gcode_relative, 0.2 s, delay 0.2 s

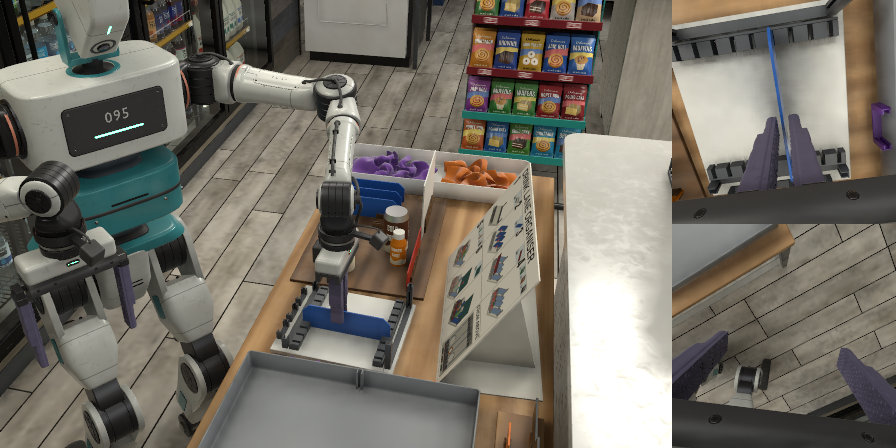R 518 -245 237, 0 0 -100, 0 -100 0, 128. L 544 224 60, 1 1 -100, 56 -83 0, 13. Base. Camera 1419 -470 968, -67 52 -53, 62 78 -1

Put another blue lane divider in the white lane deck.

T2 G91 G1 X-0.2 Y-0.2 Z14.8
